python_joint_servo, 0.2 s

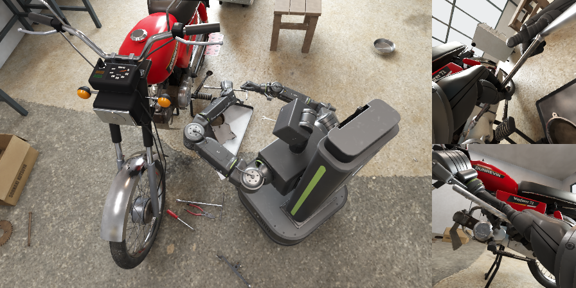R joints 25 42 -30 100 -45 23 124, 560 -108 331, 31 86 -42, 59 17 79, 0, tips 57 80 66, 19 38 54, 4 41 52, -10 35 39, -24 37 42. L joints 98 21 -102 96 42 -46 53, 607 -51 351, 43 -1 -90, -66 68 -32, 0, tips 10 -47 98, 17 -29 97, 5 -39 51, -8 -36 47, -18 -35 43. Torso joints 37. Base. Camera -214 489 1551, 42 -22 -88, -57 -82 -7
right.servo_j([0.437, 0.732, -0.524, 1.745, -0.785, 0.403, 2.168])
right.gripper.move(0.000)
right.move_thumb(0.057, 0.080, 0.066)
right.move_index(0.019, 0.038, 0.054)
right.move_middle(0.004, 0.041, 0.052)
right.move_ring(-0.010, 0.035, 0.039)
right.move_little(-0.024, 0.037, 0.042)
left.servo_j([1.714, 0.363, -1.789, 1.672, 0.725, -0.808, 0.918])
left.gripper.move(0.000)
left.move_thumb(0.010, -0.047, 0.098)
left.move_index(0.017, -0.029, 0.097)
left.move_middle(0.005, -0.039, 0.051)
left.move_ring(-0.008, -0.036, 0.047)
left.move_little(-0.018, -0.035, 0.043)
torso.move(0.037)
base.move(0.000, 0.000, 0.000)

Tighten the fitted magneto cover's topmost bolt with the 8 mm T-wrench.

right.servo_j([0.449, 0.723, -0.527, 1.732, -0.794, 0.412, 2.153])
right.move_thumb(0.054, 0.080, 0.067)
right.move_index(0.019, 0.039, 0.049)
right.move_middle(0.004, 0.043, 0.048)
right.move_ring(-0.010, 0.038, 0.039)
right.move_little(-0.025, 0.038, 0.042)
left.servo_j([1.715, 0.362, -1.790, 1.662, 0.732, -0.801, 0.909])
left.move_thumb(0.020, -0.072, 0.080)
left.move_index(0.025, 0.000, 0.063)
left.move_middle(0.005, -0.038, 0.053)
left.move_ring(-0.008, -0.036, 0.046)
left.move_little(-0.018, -0.034, 0.043)
